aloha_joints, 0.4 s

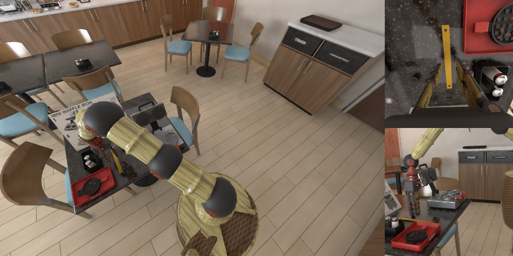R joints -18 63 -12 88 1 41 31, 705 225 828, 0 1 -100, 22 98 1, 38. Torso joints 250. Camera 33 143 1732, 41 -42 -81, -71 -70 1
[-0.319, 1.096, -0.214, 1.536, 0.010, 0.712, 0.533, 0.29, 0.250]

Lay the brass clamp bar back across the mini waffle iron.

[-0.314, 1.121, -0.205, 1.516, 0.009, 0.700, 0.520, 0.29, 0.250]
